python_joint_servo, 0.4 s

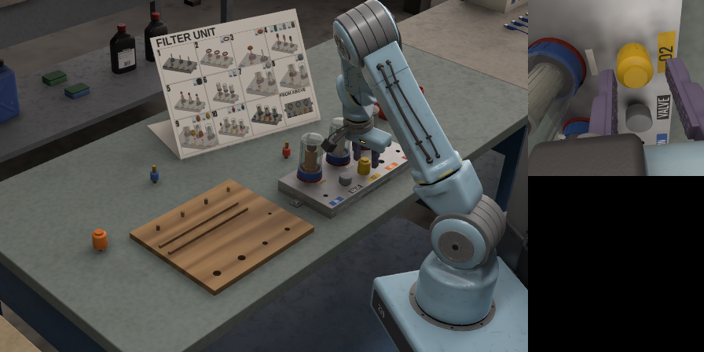R joints 49 36 -45 120 21 35 25, 81 -444 921, -16 -11 -98, -55 83 0, 39. Torso joints 511. Base. Camera 802 1039 1918, -26 -80 -55, -96 29 4
arm.servo_j([0.850, 0.620, -0.792, 2.099, 0.362, 0.619, 0.435])
arm.gripper.move(0.039)
torso.move(0.511)
base.move(0.000, 0.000, 0.000)

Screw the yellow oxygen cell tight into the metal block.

arm.servo_j([0.959, 0.547, -0.636, 2.139, 0.335, 0.502, 0.183])
arm.gripper.move(0.038)
